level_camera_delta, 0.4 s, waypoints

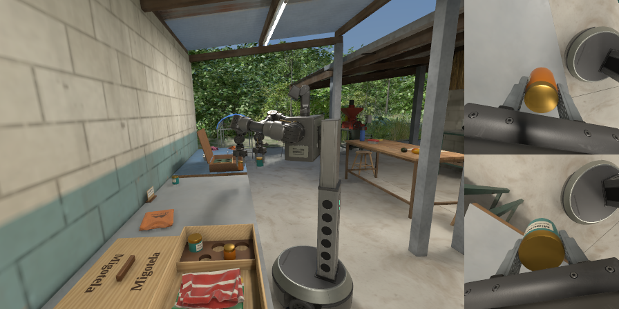R 215 425 1821, 1 100 0, 75 0 -66, 59. L 47 424 1729, 0 100 0, 86 0 -52, 47. Base. Camera 602, -1 19 98, 100 5 0

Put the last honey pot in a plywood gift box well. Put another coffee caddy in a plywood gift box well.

R500499499500500500490 L500500498500500500490 B500500581
